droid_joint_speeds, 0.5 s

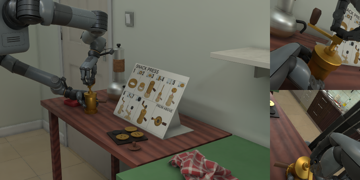R joints 73 33 -85 81 109 -97 -132, 483 -87 165, 1 0 -100, -98 -21 -1, 13, tips 11 31 123, 24 58 124, 6 63 124, -13 41 57. L joints 21 28 -63 84 74 -3 30, 483 -82 43, -14 -87 -47, -99 16 0, 49, tips 16 -13 123, 26 -79 125, 6 -80 125, -14 -43 57. Torso joints 777. Base. Camera -668 -1480 616, 70 66 -27, 68 -73 0

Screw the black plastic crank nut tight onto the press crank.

[-0.15, 0.37, 0.13, 0.22, 0.27, 0.63, 1.00, 1.00, 0.000, 0.000, 0.000, 0.000, 0.000, 0.000, 0.000, 0.000, 0.000, 0.000, 0.000, 0.000, 0.01, 0.00, 0.00, -0.01, 0.05, 0.00, -0.04, 0.64, 0.000, 0.000, 0.000, 0.000, 0.000, 0.000, 0.000, 0.000, 0.000, 0.000, 0.000, 0.000, 0.001, 0.000, 0.000, 0.000]
